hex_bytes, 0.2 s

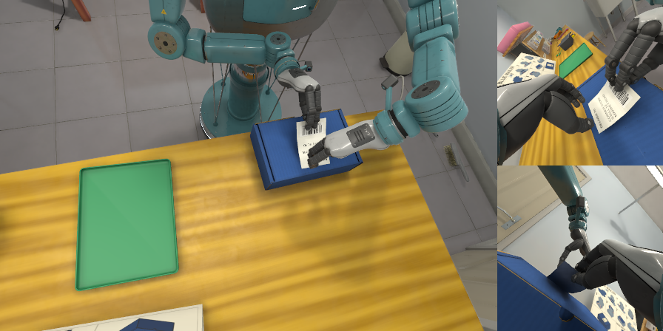R 212 507 285, 24 48 -84, 13 -88 -46, 0, tips 15 42 124, 21 52 125, 4 52 125. L 236 502 200, -2 100 0, 94 2 33, 37, tips 15 -21 124, 21 -73 125, 4 -73 125. Base. Camera 1449, 12 94 32, 99 -12 0

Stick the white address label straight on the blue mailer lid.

80976F81D89180780AFFF8008008008008008008008008008AE7FC83E8008008009D7800800800800800800800800800800800800
